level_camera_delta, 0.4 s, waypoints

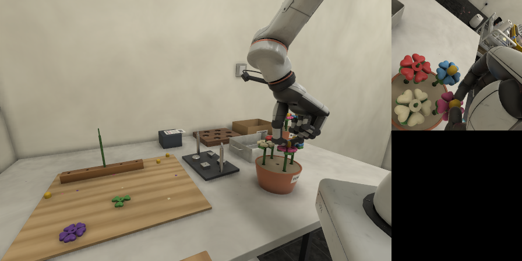R 281 201 513, -6 100 -6, 96 8 28, 3, tips 24 48 155, 26 82 157, 9 64 89, -14 61 80, -31 60 72. Base. Camera 365, 0 27 96, 100 1 0

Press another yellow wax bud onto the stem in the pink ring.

R500500500500500500505t500496500i500504500m500500502r500500501l501500500 B500500500
